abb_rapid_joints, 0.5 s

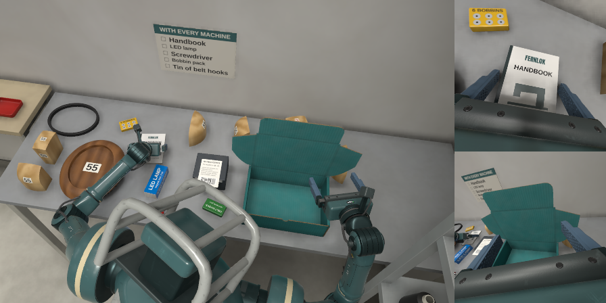R joints 25 30 24 137 -118 90 1, 445 -279 1144, 87 41 -27, 43 -90 1, 110. L joints 28 47 -29 94 -156 66 45, 585 394 838, 65 21 -73, 31 -95 0, 110. Torso joints 369. Base. Camera -124 -139 1964, 56 17 -81, 30 -95 2
T_ROB_R: MoveAbsJ [25.1,30.5,23.9,137.3,-118.2,90.1,0.6], vmax, fine, tool0;
T_ROB_R: g_MoveTo 110.0;
T_ROB_L: MoveAbsJ [27.9,47.0,-28.6,94.0,-155.7,65.8,44.9], vmax, fine, tool0;
T_ROB_L: g_MoveTo 110.0;
Set_torso [368.7];
Set_base [0.0,0.0,0.0];

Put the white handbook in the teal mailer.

T_ROB_L: MoveAbsJ [28.0,46.9,-28.7,93.8,-155.9,65.7,44.9], vmax, fine, tool0;
T_ROB_L: g_MoveTo 98.7;
